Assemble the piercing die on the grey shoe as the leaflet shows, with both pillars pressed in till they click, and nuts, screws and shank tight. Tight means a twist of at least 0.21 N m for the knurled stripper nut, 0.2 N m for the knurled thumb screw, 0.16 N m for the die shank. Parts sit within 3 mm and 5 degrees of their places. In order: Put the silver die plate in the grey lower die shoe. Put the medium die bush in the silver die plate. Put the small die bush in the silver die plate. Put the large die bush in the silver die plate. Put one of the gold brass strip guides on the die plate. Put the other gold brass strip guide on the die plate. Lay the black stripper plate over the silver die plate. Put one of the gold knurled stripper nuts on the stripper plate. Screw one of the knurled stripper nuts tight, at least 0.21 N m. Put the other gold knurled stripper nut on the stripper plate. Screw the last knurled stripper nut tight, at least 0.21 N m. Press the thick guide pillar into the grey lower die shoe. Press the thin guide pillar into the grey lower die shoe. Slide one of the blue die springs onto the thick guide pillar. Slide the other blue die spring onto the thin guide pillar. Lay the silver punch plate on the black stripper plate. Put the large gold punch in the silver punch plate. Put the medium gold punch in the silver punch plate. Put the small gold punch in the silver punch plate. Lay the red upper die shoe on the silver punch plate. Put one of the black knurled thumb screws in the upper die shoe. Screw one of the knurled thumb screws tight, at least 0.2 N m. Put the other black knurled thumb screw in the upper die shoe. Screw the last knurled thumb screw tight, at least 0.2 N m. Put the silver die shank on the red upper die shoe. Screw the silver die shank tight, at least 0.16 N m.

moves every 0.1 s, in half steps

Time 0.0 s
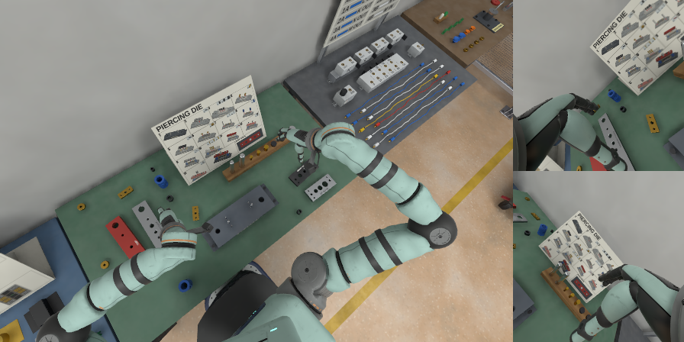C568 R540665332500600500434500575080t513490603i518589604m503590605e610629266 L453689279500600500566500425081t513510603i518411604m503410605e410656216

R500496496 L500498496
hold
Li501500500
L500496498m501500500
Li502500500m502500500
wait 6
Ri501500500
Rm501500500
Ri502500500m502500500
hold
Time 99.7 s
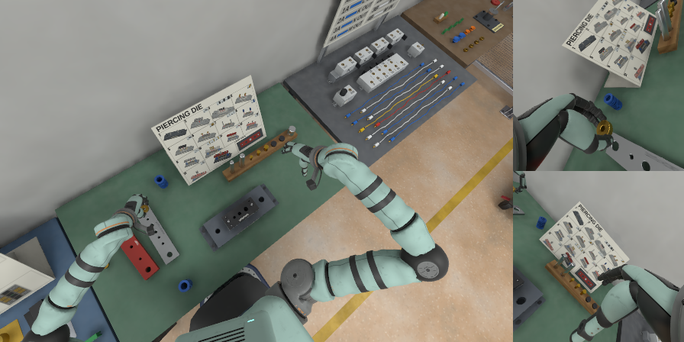C568 R545671324500600501441500581080t513490603i520589604m505590605e606636249 L420709294499600501511501401021t513478604i520444606m505444605e387679206

R500444498e506456512 L500444496e514450494
R498450500e506458512 L498452498e514454494
R498458498e506460510 L498458498e514458494
R500458496e508462508 L500458498e512460494
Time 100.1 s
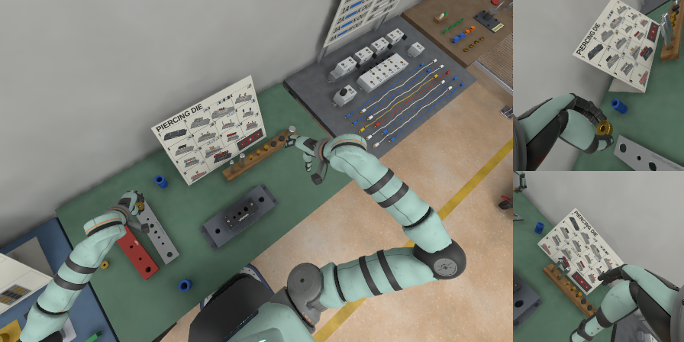C568 R545661324500600500441500581080t513490603i520589604m505590605e607627250 L420698294499600501511501401021t513478604i520444606m505444605e390668205

R500460496e506462508 L500460496e512462494
R500458496e506462510 L500460496e512460494
R498456496e506462510 L500458498e512458496
R498456498e504462510 L498456498e512460496
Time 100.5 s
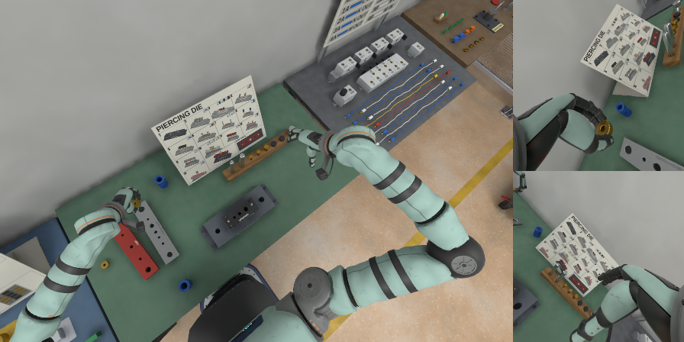C568 R545652324500600500441500581080t513490603i520589604m505590605e608618252 L420690294499600501511501401021t513478604i520444606m505444605e392659204

R500458498e504464510 L498458498e512462496
R500460498e506464510 L498460498e510462496
R498458498e504464510 L500458496e510460496
R498458498e504464510 L500460496e510462498
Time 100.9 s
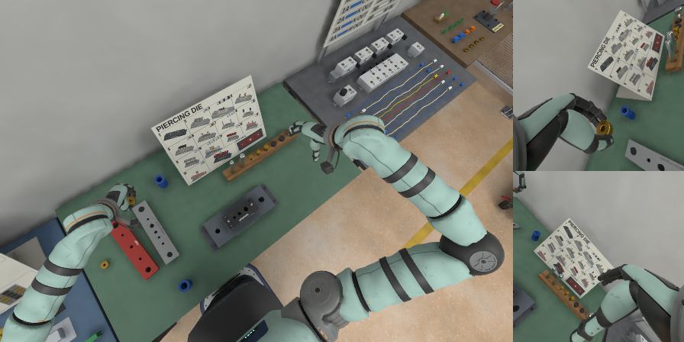C568 R545643325500600501441500581080t513490603i520589604m505590605e610610253 L420681294499600501511501401021t513478604i520444606m505444605e394650203

R498458496500500500500e504464510 L500460498e510462498
R498456498e504462508 L498458498e510460500
R500464498e502464508 L498464498e510464498
R500474498500500500500e502466506 L500474498e508474500
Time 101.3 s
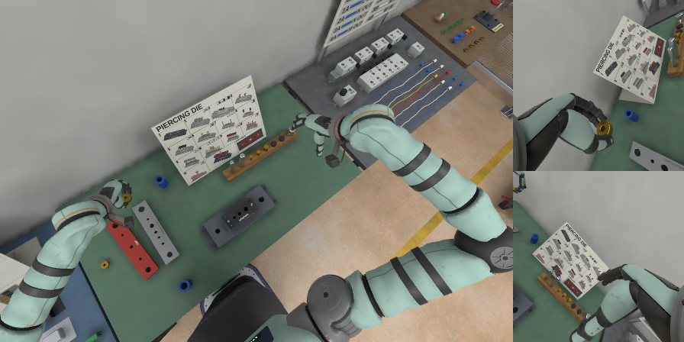C568 R545636325500600500441500581080t513490603i520589604m505590605e610601254 L420673295499600501511501401021t513478604i520444606m505444605e397641202

R498484498e500480506 L500486496
L498494496500500498500
hold
L500494498500500500500
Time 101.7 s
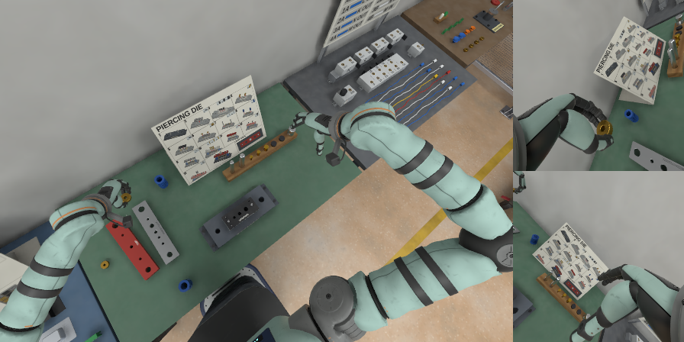C568 R544635325500600500441500581080t513490603i520589604m505590605e610599255 L419673295500600500511500401021t513478604i520444606m505444605e397640202

hold
L500494496
B500497500
B500488500
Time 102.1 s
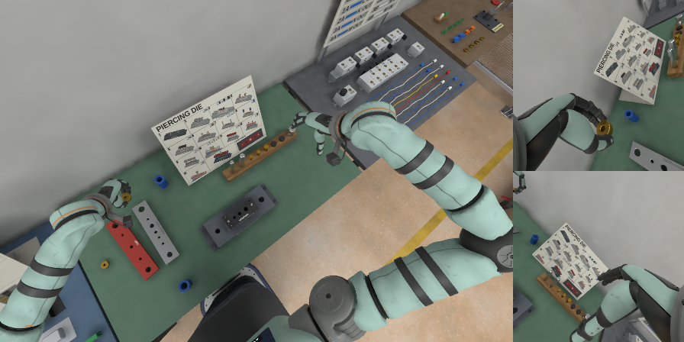C568 R545635325500600500441500581080t513490603i520589604m505590605e611599255 L420673295500600500511500401021t513478604i520444606m505444605e397640202

B500476500
B500464501
B499454501
B499446501
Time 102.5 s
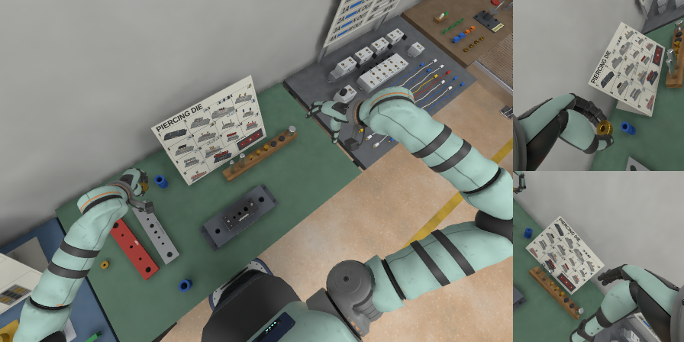C568 R558635336500600500441500581080t513490603i520589604m505590605e623599264 L433673305500600500511500401021t513478604i520444606m505444605e410640211

B500441501
B500440501
B499441501
B499445501
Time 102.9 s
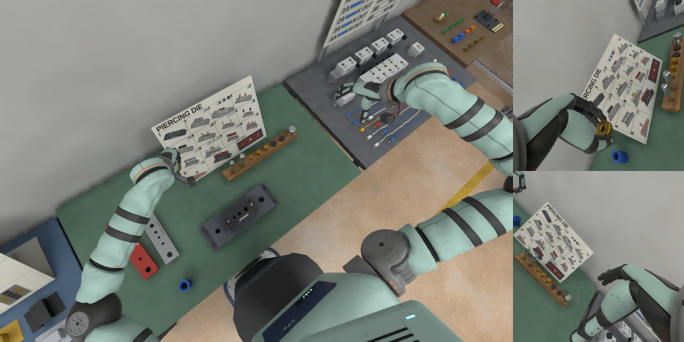C568 R580635352500600500440500580080t513490603i520589604m505590605e643599280 L455673321500600500511500401021t513478604i520444606m505444605e430640225

B500453501
R496494492 B500463500
B499473500
B500486500
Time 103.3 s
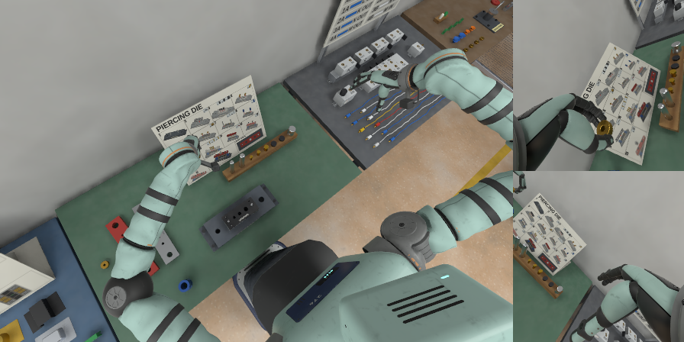C568 R592635361500600500440500580080t513490603i520589604m505590605e657599290 L467673329500600500512500401021t513478604i520444606m505444605e444640235

Lt502489497
hold
hold
hold
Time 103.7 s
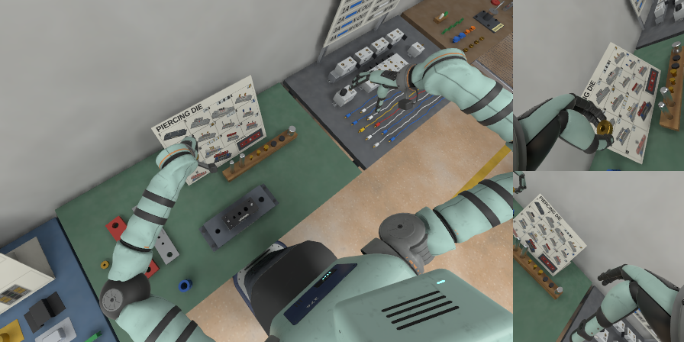C568 R590634359501600500440500580080t513490603i520589604m505590605e658599290 L465673328500600500512500401021t513478604i520444606m505444605e444640236

hold
hold
hold
hold
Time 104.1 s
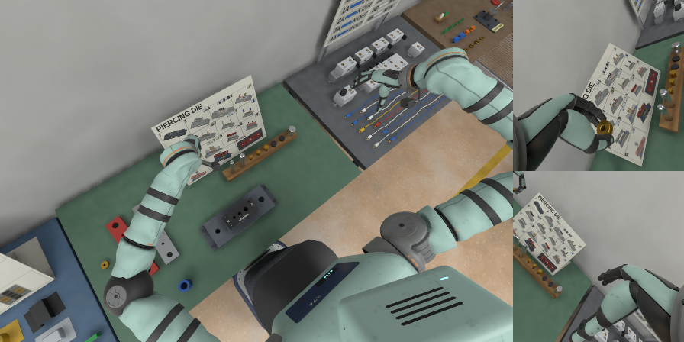C568 R592635361500600500440500580080t513490603i520589604m505590605e658599290 L467673329500600500511500401021t514478604i520444606m505444605e445640236

hold
L498496494
L506488488500504500500
L512484478500508500500
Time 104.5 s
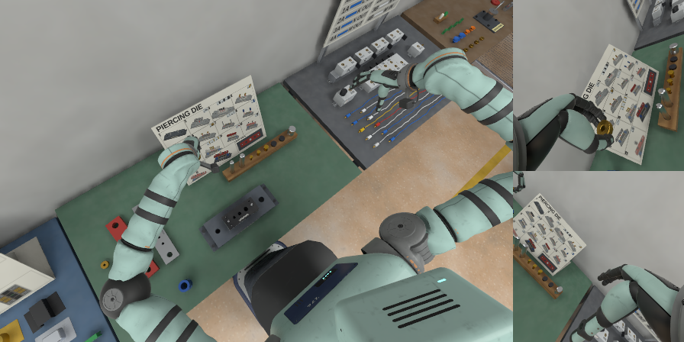C568 R591635360500600500440500580080t513490603i520589604m505590605e658599290 L467672327500600500509500400021t514478604i520444606m505444605e444639235

L522492460500512500500
L532506442500518500500
L537522428500524500500
L541536420500528498500
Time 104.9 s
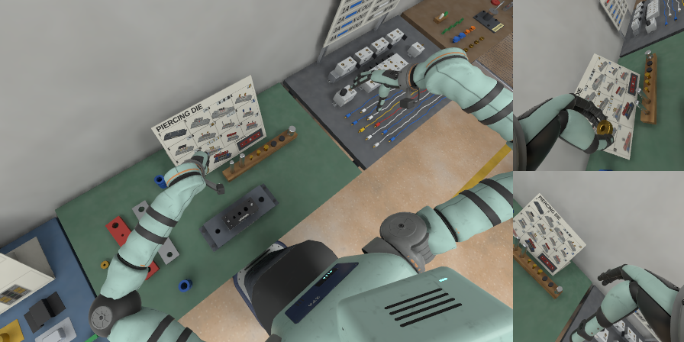C568 R591635360500600500440500580080t513490603i520589604m505590605e658599290 L475675315499600501494501400021t514478604i520444606m505444605e440641228

L543548420498528498500
L541554426498526500500
L539562430498524498500
L537570434498524498500
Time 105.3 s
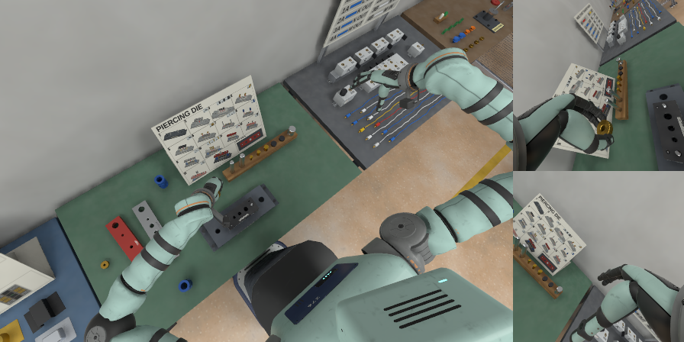C568 R591635360500600500440500580080t513490603i520589604m505590605e658599290 L484688300500600501476501403021t514478604i520444606m505444605e436649217

L535576440498522500500
L530580446498518500500t500489497i498508498
L524584454500516498500
L518588462500512498500
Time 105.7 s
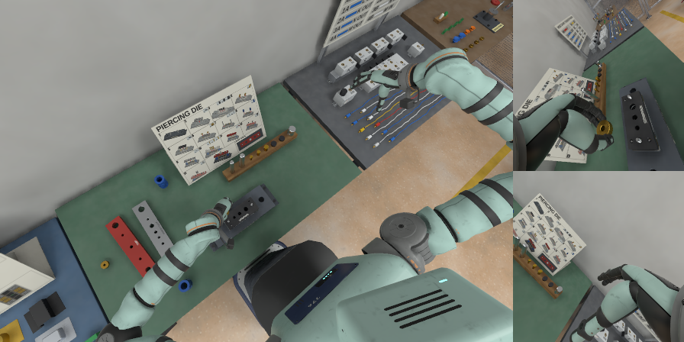C568 R591635360500600500440500580080t513490603i520589604m505590605e658599290 L490707289500600501463501407021t513478604i520444606m505444605e436661209

L514582474498508500500
L508572484498506500500
L504552492
L502534494
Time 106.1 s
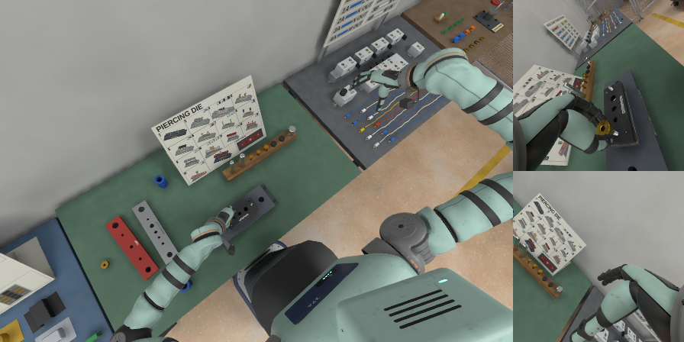C568 R591635360500600500440500580080t513490603i520589604m505590605e658599290 L491721287500600499460500409021t513478604i520444606m505444605e439671206

L500516496
hold
L500496498502500500500
hold
